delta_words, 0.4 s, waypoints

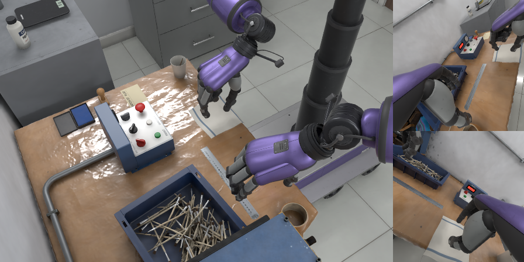R 22 1069 927, -10 99 -10, -89 -13 -44, 35, tips 26 39 217, 27 125 219, 11 76 130, -17 70 116, -38 69 104. L 152 973 564, 0 100 0, 100 0 -9, 112, tips 26 -13 218, 37 -151 219, 7 -151 219, -22 -152 213, -48 -156 191. Camera 1129, -4 79 61, 100 5 0

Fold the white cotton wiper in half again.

R right 43 down 2 away 40 tipnear 17 ccw 5 tipleft 19 open 1t500500500i499501500m500500500r500500500l500500500 L right 0 tipaway 0 close 1t500501500i500500500m500500500r500500500l500500500
